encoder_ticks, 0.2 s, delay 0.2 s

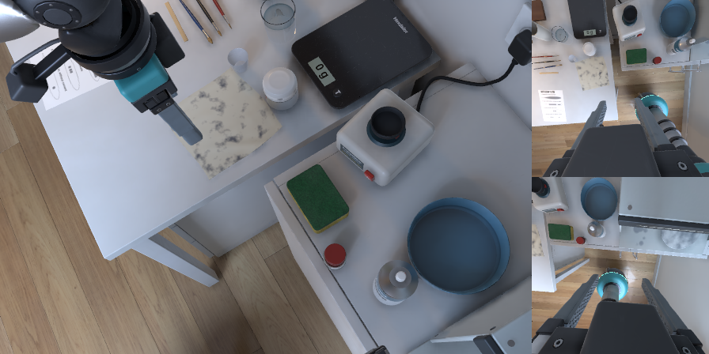R joints 119 18 -102 70 -63 97 -129, 459 -53 1107, 0 0 -100, 0 -100 0, 80. L joints 141 52 -127 85 116 -95 25, 425 308 1122, 7 0 -100, 0 -100 0, 52. Torso joints 214. Camera 437 20 1602, 6 34 -94, 86 -50 -12
3405,2252,882,2847,1332,3149,580,80,3647,2642,603,3012,3366,969,2328,52,214

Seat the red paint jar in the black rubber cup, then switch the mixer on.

3406,2251,882,2845,1332,3150,579,80,3579,2722,644,3299,3193,1174,2562,50,213
